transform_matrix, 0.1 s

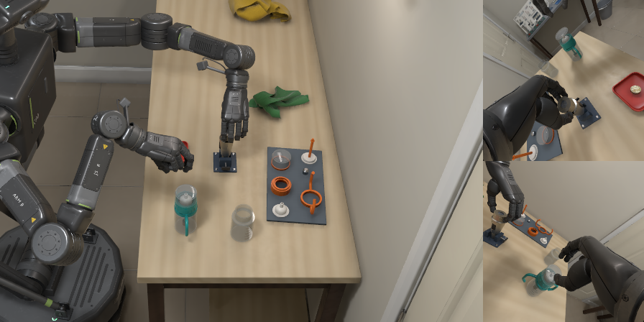R 494 -159 1067, 30 4 -95, 95 12 30, 35, tips 15 22 124, 24 72 126, 6 72 125, -10 40 66, -22 39 60. L 599 82 979, 0 0 -100, -7 100 0, 31, tips 16 -23 124, 22 -71 126, 4 -68 125, -13 -63 122, -28 -65 109. Base. Camera 719 -1328 2356, -3 69 -73, 99 12 7
right matrix: -0.126 0.947 0.296 0.494 0.992 0.121 0.036 -0.159 -0.002 0.298 -0.955 1.067; gripper: 0.035; thumb: 0.015 0.022 0.124; index: 0.024 0.072 0.126; middle: 0.006 0.072 0.125; ring: -0.010 0.040 0.066; little: -0.022 0.039 0.060
left matrix: -0.997 -0.071 -0.001 0.599 -0.071 0.997 -0.001 0.082 0.001 -0.001 -1.000 0.979; gripper: 0.031; thumb: 0.016 -0.023 0.124; index: 0.022 -0.071 0.126; middle: 0.004 -0.068 0.125; ring: -0.013 -0.063 0.122; little: -0.028 -0.065 0.109
base: 0.000 0.000 0.000

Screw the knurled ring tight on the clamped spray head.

right matrix: -0.126 0.947 0.295 0.494 0.992 0.121 0.036 -0.159 -0.002 0.298 -0.955 1.067; middle: 0.007 0.072 0.125; ring: -0.010 0.041 0.066; little: -0.021 0.039 0.060
left matrix: -0.974 -0.225 -0.001 0.599 -0.225 0.974 0.005 0.083 0.000 0.005 -1.000 0.978; gripper: 0.034; thumb: 0.016 -0.021 0.124; index: 0.022 -0.073 0.126; middle: 0.004 -0.070 0.125; ring: -0.013 -0.066 0.122; little: -0.028 -0.068 0.109
